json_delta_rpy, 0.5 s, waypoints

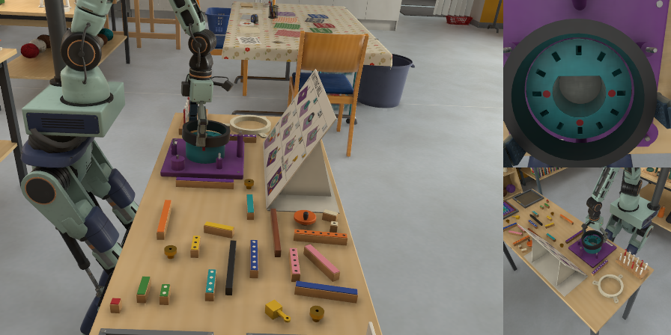R 351 -18 85, -7 -2 -100, 26 -97 1, 137. Base. Camera 488 -1375 686, 2 89 -46, 100 0 4

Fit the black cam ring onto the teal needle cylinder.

{"arm": {"position": {"x": -1.7, "y": -0.2, "z": -6.4}, "rotation": {"roll": 0.1, "pitch": -0.5, "yaw": 0.0}, "grip": 0.93}, "base": {"forward": -0.1, "left": -0.2, "turn_left": 0.0}}
